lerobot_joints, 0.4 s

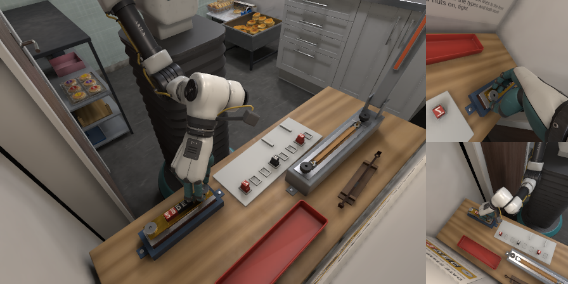R joints 25 -6 89 -37 -93 53, 519 -280 79, 0 1 -100, 49 -87 -1, 28, tips 12 25 124, 24 69 125, 6 67 125, -10 43 56, -22 42 51. Torso joints 396. Base. Camera 786 -417 551, -57 38 -73, 62 78 -8
{"j1.pos": 25.4, "j2.pos": -6.0, "j3.pos": 89.1, "j4.pos": -37.5, "j5.pos": -93.4, "j6.pos": 53.4, "grip.pos": 29, "thumb_x.pos": 12.1, "thumb_y.pos": 24.9, "thumb_z.pos": 124.3, "index_x.pos": 23.9, "index_y.pos": 68.7, "index_z.pos": 125.0, "middle_x.pos": 5.7, "middle_y.pos": 66.6, "middle_z.pos": 124.9, "ring_x.pos": -9.8, "ring_y.pos": 43.3, "ring_z.pos": 55.8, "little_x.pos": -21.6, "little_y.pos": 41.7, "little_z.pos": 51.2, "t1.pos": 396.4, "forward.pos": 0.0, "left.pos": 0.0, "turn_left.pos": 0.0}

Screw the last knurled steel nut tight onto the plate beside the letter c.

{"j1.pos": 18.5, "j2.pos": 7.4, "j3.pos": 104.3, "j4.pos": 1.7, "j5.pos": -85.5, "j6.pos": 9.2, "grip.pos": 31, "thumb_x.pos": 14.1, "thumb_y.pos": 23.7, "thumb_z.pos": 124.3, "index_x.pos": 23.9, "index_y.pos": 69.5, "index_z.pos": 125.1, "middle_x.pos": 5.7, "middle_y.pos": 68.6, "middle_z.pos": 124.9, "ring_x.pos": -9.8, "ring_y.pos": 41.1, "ring_z.pos": 60.1, "little_x.pos": -20.7, "little_y.pos": 38.6, "little_z.pos": 55.5, "t1.pos": 396.5, "forward.pos": -0.1, "left.pos": 0.0, "turn_left.pos": 0.0}
